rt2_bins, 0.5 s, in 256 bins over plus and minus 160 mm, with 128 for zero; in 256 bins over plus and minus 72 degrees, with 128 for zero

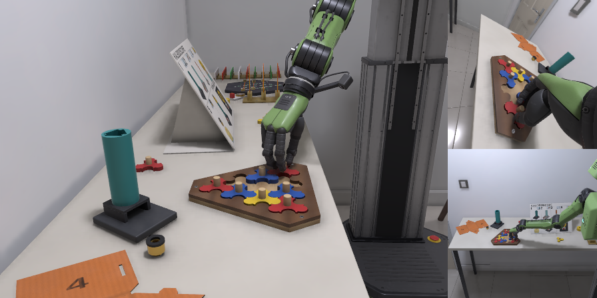R 579 -447 36, -1 -4 -100, 79 -62 1, 18, tips 15 30 125, 24 63 125, 6 62 125, -10 42 59. Base. Camera 1328 -486 344, -93 -10 -35, -9 99 -4

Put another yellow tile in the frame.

0 74 122 159 129 124 110 191 128 128 128 128 126 128 129 128 128 128 127 131 128 128 128
